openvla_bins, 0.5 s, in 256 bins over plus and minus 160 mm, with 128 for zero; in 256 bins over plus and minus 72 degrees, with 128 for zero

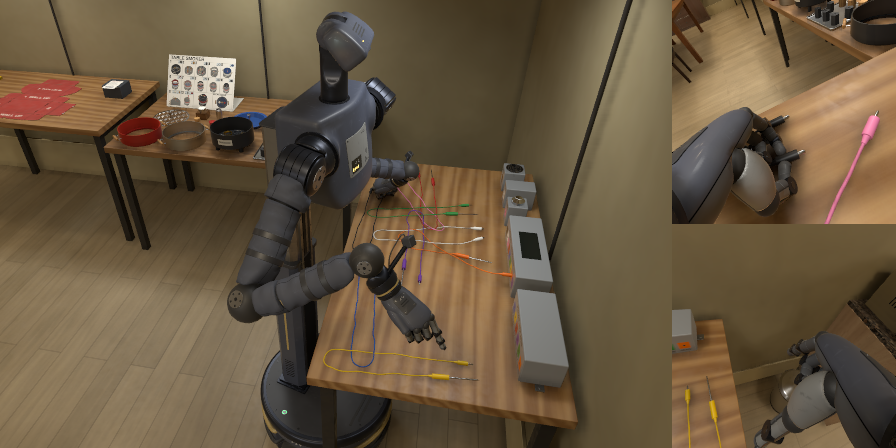R 193 236 1162, 27 62 74, 63 47 -62, 72, tips 15 -12 123, 15 106 124, 6 44 74, -10 40 66, -22 39 59. L 197 -117 2124, 11 55 83, 96 15 -23, 1, tips 18 -35 105, 19 -57 107, 7 -44 67, -10 -40 60, -21 -39 54. Base. Camera 2032, -1 -80 -60

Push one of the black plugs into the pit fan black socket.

128 128 128 128 128 128 190 128 128 128 128 128 128 128 128 128 128 128 128 128 128 128 152 97 112 128 140 138 0 128 128 128 128 128 128 128 127 126 128 127 127 128 127 127 128 128 128
